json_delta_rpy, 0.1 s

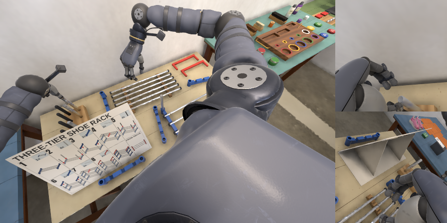R 467 -276 253, -1 0 -100, -9 100 0, 32, tips 15 23 124, 24 70 125, 6 70 125, -10 40 66, -21 39 59. L 718 35 197, 16 -1 -99, -98 -14 -16, 32, tips 15 -24 124, 24 -70 125, 6 -70 125, -10 -40 66, -21 -39 60. Base. Head -50 63. Camera 91 -49 684, 29 -35 -89, -77 -64 0

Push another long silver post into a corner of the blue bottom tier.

{"left": {"position": {"x": 1.4, "y": 0.8, "z": -14.0}, "grip": 0.29, "thumb": {"thumb_x": -0.1, "thumb_y": -2.8, "thumb_z": -0.1}, "index": {"index_x": 0.0, "index_y": 2.8, "index_z": 0.1}, "middle": {"middle_x": 0.0, "middle_y": 3.0, "middle_z": 0.0}}}
